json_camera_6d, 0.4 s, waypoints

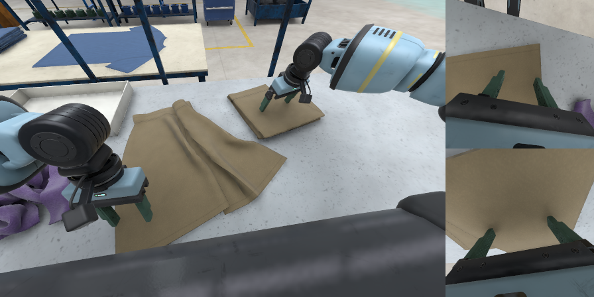R 203 -172 572, -12 35 93, -90 35 -25, 110. L -201 151 326, 4 82 57, -99 10 -8, 61. Base. Head -8 55. Camera 414, 0 -57 -82
{"right": {"position": [0.203, -0.172, 0.572], "rotation": [0.412, 0.869, -0.273, -0.903, 0.350, -0.248], "gripper": 0.110}, "left": {"position": [-0.201, 0.151, 0.326], "rotation": [0.122, 0.560, -0.819, -0.992, 0.103, -0.078], "gripper": 0.061}, "base": [0.000, 0.000, 0.000], "head": [-0.142, 0.960]}

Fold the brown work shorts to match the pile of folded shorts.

{"right": {"position": [0.250, -0.171, 0.581], "rotation": [0.373, 0.879, -0.297, -0.922, 0.315, -0.227], "gripper": 0.110}, "left": {"position": [-0.200, 0.150, 0.326], "rotation": [0.123, 0.561, -0.818, -0.992, 0.103, -0.078], "gripper": 0.061}, "base": [0.000, 0.000, 0.000], "head": [-0.143, 0.960]}
